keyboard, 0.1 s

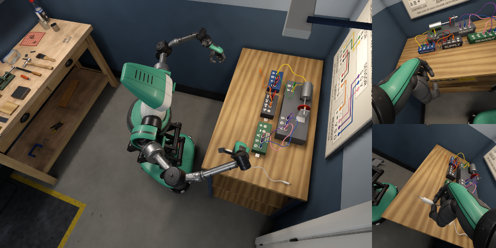R 127 1133 458, -22 97 8, 38 1 92, 0, tips 17 37 106, 19 53 108, 7 45 63, -10 43 56, -22 42 51. L 86 1119 1102, -4 94 -33, -100 -3 5, 9, tips 18 -30 107, 18 -64 108, 6 -44 75, -10 -40 66, -21 -39 59. Base. Camera 1347, -10 86 50, 99 11 0

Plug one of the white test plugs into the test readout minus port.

R> d1 r23 w1 k1 l2
